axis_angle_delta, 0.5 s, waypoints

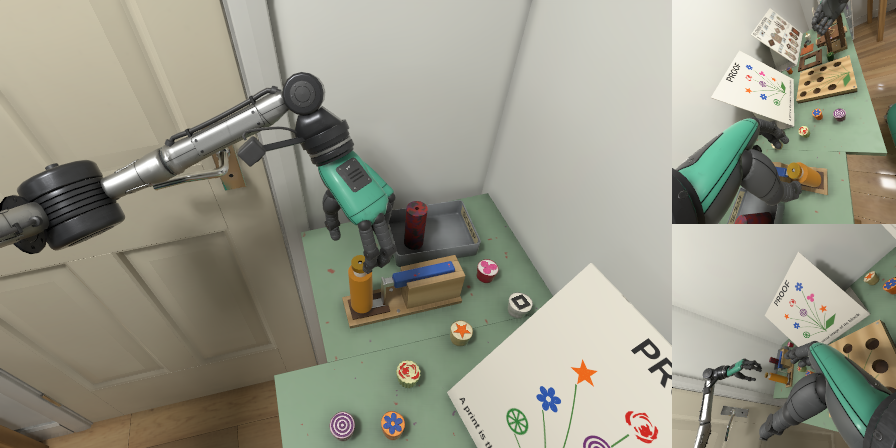R 440 -46 241, -13 99 10, 95 15 -26, 96, tips 15 -12 123, 21 106 124, 4 106 125, -13 107 122, -28 104 102. L 535 360 198, -7 -4 -100, -54 84 0, 59, tips 15 -10 124, 24 -84 126, 7 -84 125, -10 -40 66, -22 -39 59. Base. Camera 473 -11 691, 7 65 -76, 98 -19 -7

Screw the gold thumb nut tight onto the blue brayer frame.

right position: 0.0 0.0 0.0
left position: -4.8 -3.1 2.0; rotation: -0.41 0.60 0.69 13.8; gripper: 5.9; thumb: 0.0 0.0 0.1; index: 0.0 0.0 0.0; middle: 0.0 0.0 0.1; ring: 0.0 0.0 -0.1; little: 0.0 0.0 0.0
base: 0.0 0.0 0.0
